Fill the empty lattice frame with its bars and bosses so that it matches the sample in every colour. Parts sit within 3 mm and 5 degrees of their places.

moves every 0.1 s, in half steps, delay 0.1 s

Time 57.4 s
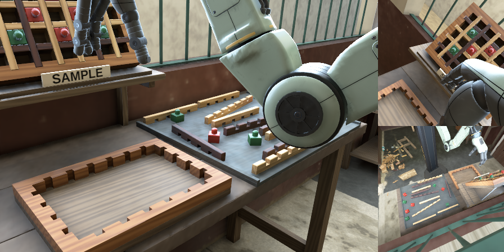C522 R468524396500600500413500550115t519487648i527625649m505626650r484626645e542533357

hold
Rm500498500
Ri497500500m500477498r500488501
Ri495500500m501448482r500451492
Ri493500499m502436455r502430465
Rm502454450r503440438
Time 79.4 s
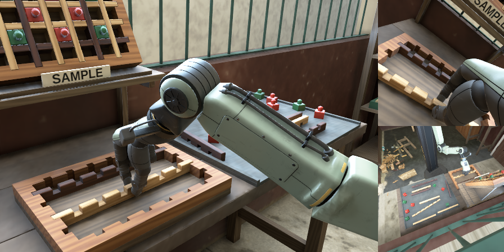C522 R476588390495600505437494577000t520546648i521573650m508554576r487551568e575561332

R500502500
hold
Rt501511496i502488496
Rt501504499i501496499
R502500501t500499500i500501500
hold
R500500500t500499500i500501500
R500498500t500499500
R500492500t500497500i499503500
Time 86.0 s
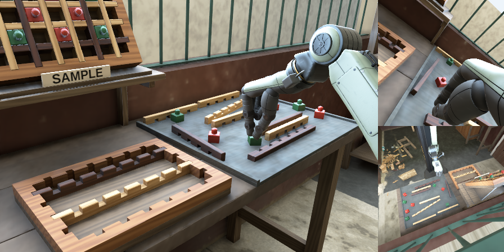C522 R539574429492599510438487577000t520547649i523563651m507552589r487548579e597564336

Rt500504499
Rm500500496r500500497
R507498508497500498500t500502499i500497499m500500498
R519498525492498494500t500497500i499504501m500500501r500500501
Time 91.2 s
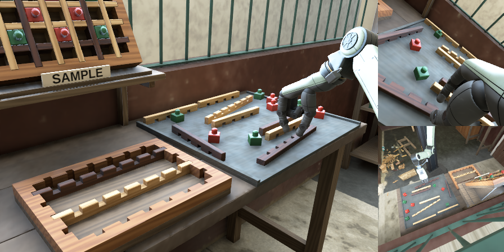C522 R573583458502600498431503572008t520537649i521575650m508552590r487548580e603557361

R478510493487494487500
R478510493487494487500
R479508494489494489500
R479510494488494486500
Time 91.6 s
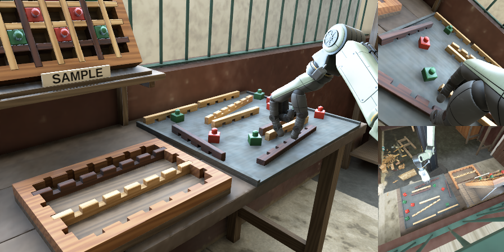C522 R568585456511599489428516568008t520537649i521575650m508552590r487548580e599554366

R481508495490494487500
R484508495492496491500
R491512495
R498516499498500499500
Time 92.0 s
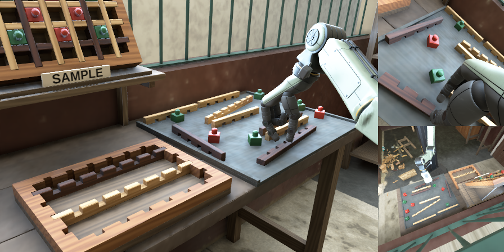C522 R565588455519597483428525564008t520537649i521575650m508552590r487548580e596552369

R500514500
R500508500
hold
Rt500500499
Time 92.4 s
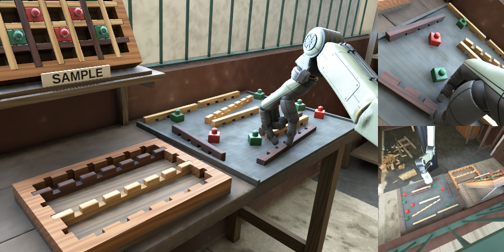C522 R565589454519597483428526564008t520537649i521575650m508552590r487548580e596552368

hold
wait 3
R502502497502498501500t499501500
R505502496503498502500
R506502495502500504500t500501501
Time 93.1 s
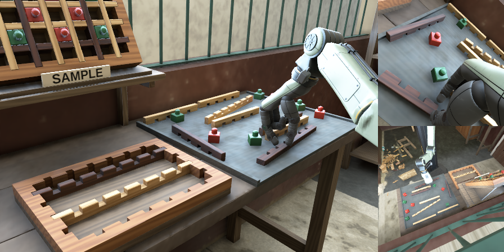C522 R566590454519597484427525564007t519537648i521575650m508552590r487548580e596553367

R508504493504500505500
R508504493505500504500t500499501
hold
hold
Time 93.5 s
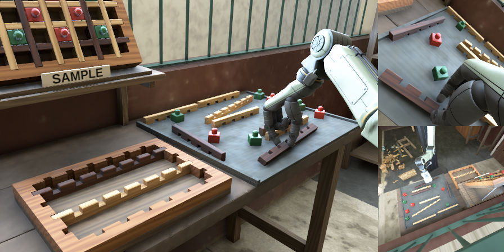C522 R567590453516598486427521564008t519537649i521575650m508552590r487548580e598555365

hold
R504506498502502504500
R509508495502502507500
R510506493505500509500
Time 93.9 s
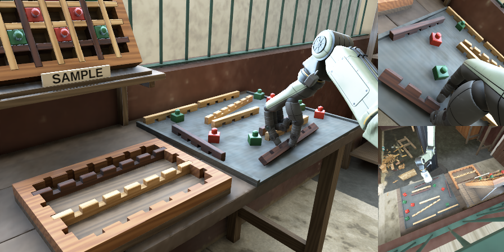C522 R568590453514598487427519565009t519536649i521575650m508552590r487548580e599555363

R512504491508500509500t501502499
R512502491510500510500
R509500492509500512500
R509496492507500510500t500499500
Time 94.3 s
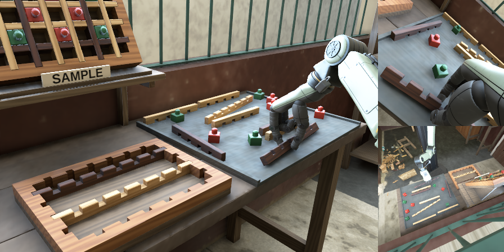C522 R569590451506600494425509566007t520538648i521576650m508552590r487548580e602558357

R510494493507500508500
R508494493505500504500
R505496494503500502500
R504498498
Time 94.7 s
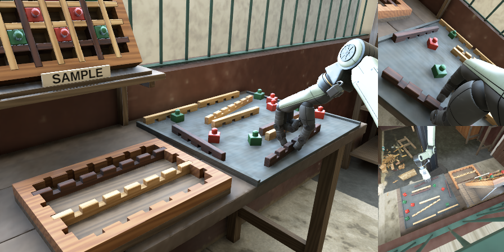C522 R571589450502600498425502566007t520537648i521575650m508552590r487548580e603560354

hold
R500492500
R500486500
R507484508
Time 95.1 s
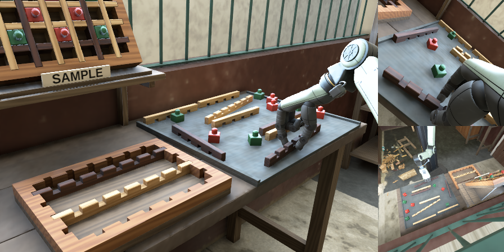C522 R571588450501600499425502566007t520537648i521575650m508552590r487548580e603560354

R513486515502500501500
R517488518
R517490518500500503500
R515488517
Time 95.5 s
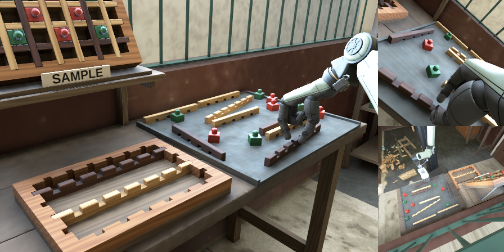C522 R574585453500600499425501566007t520537648i521575650m508552590r487548580e604558358

R513490515
R508494509
hold
hold
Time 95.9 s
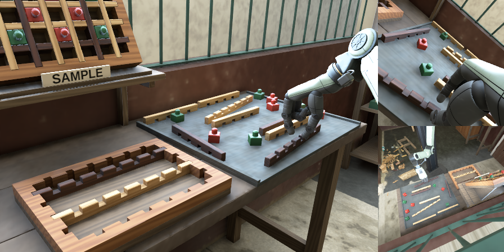C522 R576583456499600499425500566007t520537648i521575650m508552590r487548580e605557360

hold
R497500500500504500500t500495500i500504500
R497498500503506500500i499504500
R499498502503506500500
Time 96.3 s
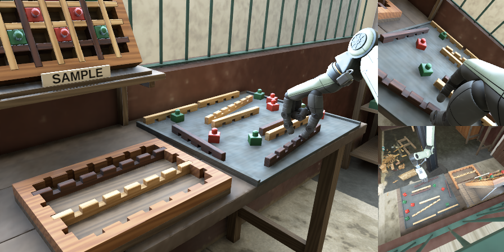C522 R576583456500600500427500568012t520534648i521578650m508552590r487548580e605558359

R497498500500508500500
hold
hold
hold
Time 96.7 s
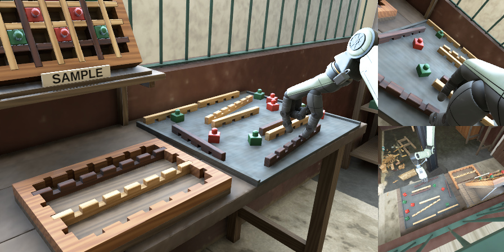C522 R576583456500600500429500571014t520533648i520579650m508552590r487548580e604558358

R501516498t500503500i500497500
R501532498t500504500i501495500
R501530498t500504500
R500518500501500498500t500504500i501495500
